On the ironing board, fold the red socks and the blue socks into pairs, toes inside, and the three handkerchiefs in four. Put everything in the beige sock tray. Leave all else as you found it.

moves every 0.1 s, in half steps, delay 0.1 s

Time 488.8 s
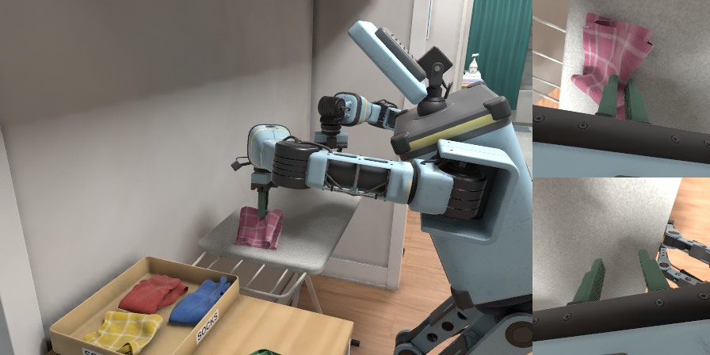C519 R554622607500600500600500495047e612584657 L498636542496599485526516595011e516574475

L493440473496502499500
L492442469496502499500
L491446465494500502500
L490458461494500502500
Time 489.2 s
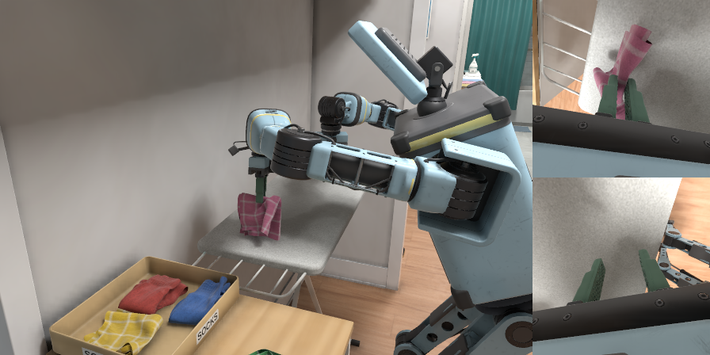C519 R554622607500600500600500495047e612584657 L496622536495598482527519594011e516568471

L486468456494502502500e499478471
L480476450494504502500e502478466
L474480443492504502500
L467482437492502502500e502486460
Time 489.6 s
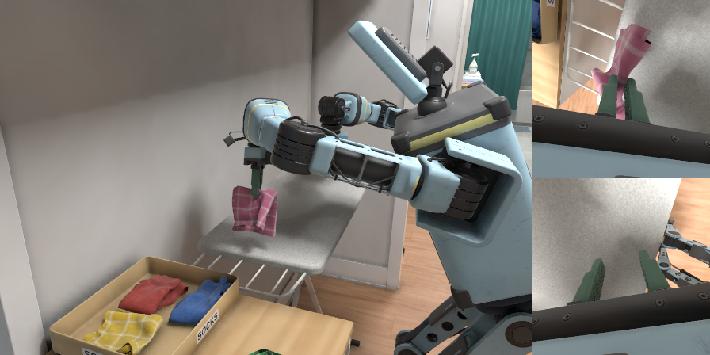C519 R554622607500600500600500495047e612584657 L493614526493597478528523593011e516563464

L462484432492502502500e508472458
L455484426492504502500e508474458
L452484423492504502500e506486454
L451488419492504502500
